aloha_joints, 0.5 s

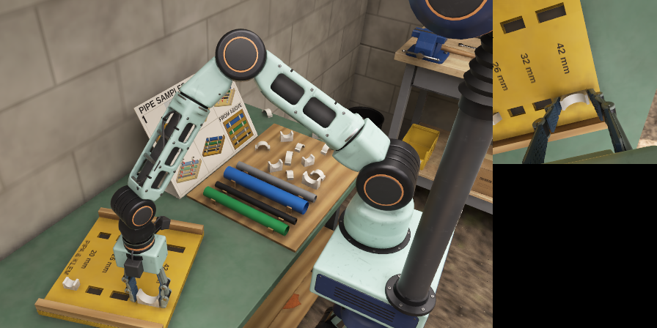R joints -6 54 38 103 -49 41 -36, 437 278 45, 0 -1 -100, -95 -30 0, 61. Torso joints 431. Base. Camera -70 749 943, 38 -69 -61, -87 -50 2
[-0.109, 0.943, 0.657, 1.793, -0.862, 0.722, -0.627, 0.44, 0.431, 0.000, 0.000, 0.000]

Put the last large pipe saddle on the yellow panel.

[-0.027, 0.861, 0.703, 1.851, -0.810, 0.744, -0.673, 0.44, 0.431, 0.000, 0.000, 0.000]
